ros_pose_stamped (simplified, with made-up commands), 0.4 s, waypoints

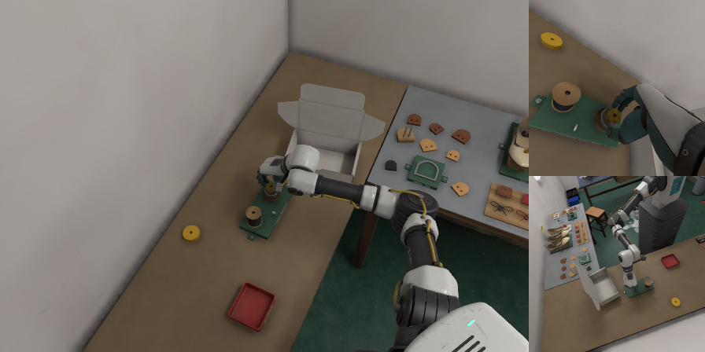R 462 -593 891, 0 1 -100, 95 -31 0, 38, tips 15 20 125, 24 73 125, 6 73 126, -10 40 64, -21 40 58. Base. Camera 204 145 2051, 21 -54 -82, -95 -30 -4
pose: {position: {x: 0.4621, y: -0.5934, z: 0.8915}, orientation: {x: -0.811, y: -0.585, z: 0.000, w: 0.003}}
gripper: {position: 0.0381}
thumb: {thumb_x: 0.0146, thumb_y: 0.0203, thumb_z: 0.1246}
index: {index_x: 0.0237, index_y: 0.0734, index_z: 0.1253}
middle: {middle_x: 0.0060, middle_y: 0.0734, middle_z: 0.1255}
ring: {ring_x: -0.0096, ring_y: 0.0401, ring_z: 0.0643}
little: {little_x: -0.0213, little_y: 0.0395, little_z: 0.0579}
base: {forward: 0.0000, left: 0.0000, turn_left: 0.000}

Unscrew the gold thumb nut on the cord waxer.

pose: {position: {x: 0.4623, y: -0.5940, z: 0.8904}, orientation: {x: -0.980, y: -0.198, z: 0.000, w: 0.003}}
gripper: {position: 0.0378}
thumb: {thumb_x: 0.0147, thumb_y: 0.0195, thumb_z: 0.1247}
index: {index_x: 0.0237, index_y: 0.0730, index_z: 0.1253}
middle: {middle_x: 0.0060, middle_y: 0.0732, middle_z: 0.1255}
ring: {ring_x: -0.0096, ring_y: 0.0401, ring_z: 0.0649}
little: {little_x: -0.0213, little_y: 0.0392, little_z: 0.0596}
base: {forward: -0.0001, left: 0.0000, turn_left: 0.000}
